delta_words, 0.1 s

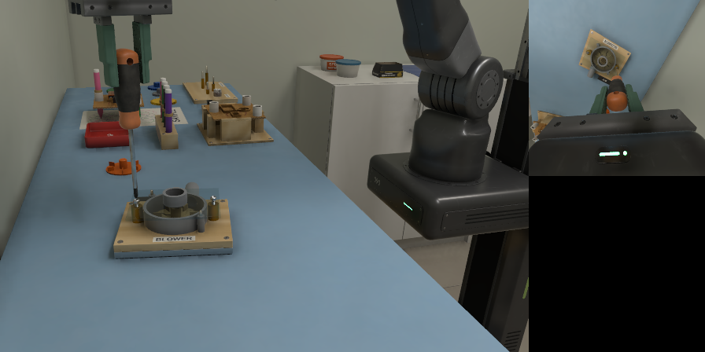R -170 120 612, -1 100 1, -76 0 -65, 31. Base. Camera 1172, 1 38 92, 100 -3 0

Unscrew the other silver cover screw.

R down 4 cw 16 close 10 B500500500
